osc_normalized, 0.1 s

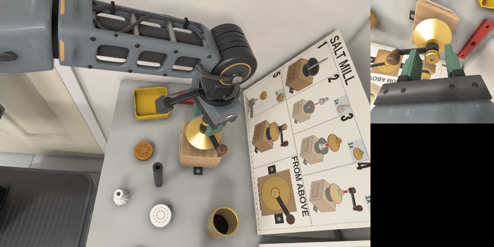R 669 159 927, 0 0 -100, -50 86 0, 44. Camera 596 -111 1380, 5 49 -87, 100 5 8

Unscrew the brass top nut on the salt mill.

[0.000, 0.000, 0.000, 0.000, 0.000, 0.000, 0.91]
